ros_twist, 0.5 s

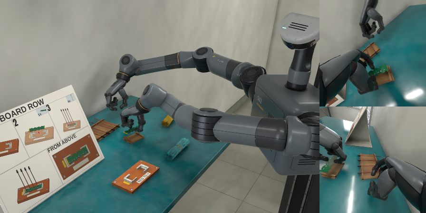R 593 -473 61, -20 31 -93, 91 41 -6, 6, tips 17 30 108, 25 62 109, 6 44 75, -13 40 67. L 540 -316 44, 0 0 -100, -78 63 0, 9, tips 17 -28 108, 25 -62 110, 6 -44 68, -13 -41 60. Camera 636 983 764, -14 -90 -42, -99 13 5

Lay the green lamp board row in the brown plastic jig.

right_twist: {linear: {x: 0.000, y: 0.000, z: 0.000}, angular: {x: 0.00, y: 0.00, z: 0.00}}
right_gripper: {position: 0.006}
right_thumb: {thumb_x: 0.000, thumb_y: 0.000, thumb_z: 0.000}
right_index: {index_x: 0.000, index_y: 0.000, index_z: 0.000}
right_middle: {middle_x: 0.000, middle_y: 0.000, middle_z: 0.000}
right_ring: {ring_x: 0.000, ring_y: 0.000, ring_z: 0.000}
left_twist: {linear: {x: 0.002, y: 0.055, z: 0.026}, angular: {x: 0.01, y: 0.02, z: 0.05}}
left_gripper: {position: 0.000}
left_thumb: {thumb_x: 0.000, thumb_y: 0.000, thumb_z: 0.000}
left_index: {index_x: 0.000, index_y: 0.000, index_z: 0.000}
left_middle: {middle_x: 0.000, middle_y: 0.000, middle_z: -0.005}
left_ring: {ring_x: 0.000, ring_y: -0.001, ring_z: -0.002}
